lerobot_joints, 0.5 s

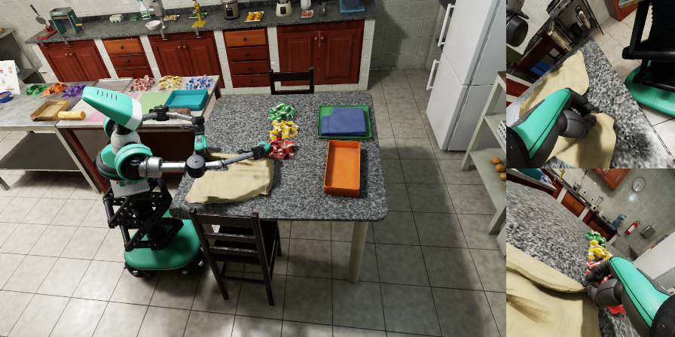R joints 87 28 -70 28 126 -55 -72, 752 -242 827, 21 25 -94, 61 72 33, 0, tips 12 49 120, 25 54 125, 5 60 126, -13 52 121, -28 53 109. L joints 81 28 -74 98 98 -78 -55, 432 -26 827, 5 6 -100, 49 87 8, 0, tips 18 -49 120, 23 -59 126, 4 -56 124, -13 -53 122, -27 -55 109. Torso joints 175. Base. Camera 154 -1626 2109, 26 69 -68, 88 -46 -13
{"right_j1.pos": 86.8, "right_j2.pos": 28.2, "right_j3.pos": -70.3, "right_j4.pos": 27.6, "right_j5.pos": 125.8, "right_j6.pos": -54.8, "right_j7.pos": -72.3, "right_grip.pos": 0, "right_thumb_x.pos": 12.2, "right_thumb_y.pos": 48.7, "right_thumb_z.pos": 120.1, "right_index_x.pos": 24.8, "right_index_y.pos": 54.4, "right_index_z.pos": 124.7, "right_middle_x.pos": 4.7, "right_middle_y.pos": 60.3, "right_middle_z.pos": 125.9, "right_ring_x.pos": -12.8, "right_ring_y.pos": 51.6, "right_ring_z.pos": 121.4, "right_little_x.pos": -28.0, "right_little_y.pos": 53.2, "right_little_z.pos": 109.1, "left_j1.pos": 81.0, "left_j2.pos": 27.8, "left_j3.pos": -74.1, "left_j4.pos": 97.6, "left_j5.pos": 97.7, "left_j6.pos": -77.6, "left_j7.pos": -54.8, "left_grip.pos": 0, "left_thumb_x.pos": 17.7, "left_thumb_y.pos": -49.3, "left_thumb_z.pos": 120.1, "left_index_x.pos": 23.4, "left_index_y.pos": -59.3, "left_index_z.pos": 125.6, "left_middle_x.pos": 4.2, "left_middle_y.pos": -56.1, "left_middle_z.pos": 124.2, "left_ring_x.pos": -12.9, "left_ring_y.pos": -53.0, "left_ring_z.pos": 121.9, "left_little_x.pos": -27.1, "left_little_y.pos": -55.1, "left_little_z.pos": 109.1, "t1.pos": 175.2, "forward.pos": 0.0, "left.pos": 0.0, "turn_left.pos": 0.0}

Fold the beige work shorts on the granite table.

{"right_j1.pos": 91.7, "right_j2.pos": 32.6, "right_j3.pos": -78.2, "right_j4.pos": 35.4, "right_j5.pos": 125.9, "right_j6.pos": -51.2, "right_j7.pos": -64.4, "right_grip.pos": 0, "right_thumb_x.pos": 19.2, "right_thumb_y.pos": 73.7, "right_thumb_z.pos": 105.1, "right_index_x.pos": 19.3, "right_index_y.pos": 35.8, "right_index_z.pos": 115.7, "right_middle_x.pos": 5.0, "right_middle_y.pos": 47.2, "right_middle_z.pos": 119.7, "right_ring_x.pos": -12.7, "right_ring_y.pos": 50.9, "right_ring_z.pos": 121.1, "right_little_x.pos": -28.0, "right_little_y.pos": 53.2, "right_little_z.pos": 109.1, "left_j1.pos": 84.8, "left_j2.pos": 29.6, "left_j3.pos": -69.0, "left_j4.pos": 100.4, "left_j5.pos": 102.6, "left_j6.pos": -78.2, "left_j7.pos": -49.8, "left_grip.pos": 0, "left_thumb_x.pos": 20.3, "left_thumb_y.pos": -74.4, "left_thumb_z.pos": 105.1, "left_index_x.pos": 19.7, "left_index_y.pos": -36.6, "left_index_z.pos": 116.5, "left_middle_x.pos": 4.7, "left_middle_y.pos": -48.7, "left_middle_z.pos": 120.8, "left_ring_x.pos": -12.8, "left_ring_y.pos": -52.8, "left_ring_z.pos": 121.8, "left_little_x.pos": -27.1, "left_little_y.pos": -54.7, "left_little_z.pos": 109.1, "t1.pos": 175.0, "forward.pos": 0.0, "left.pos": -0.1, "turn_left.pos": 0.0}
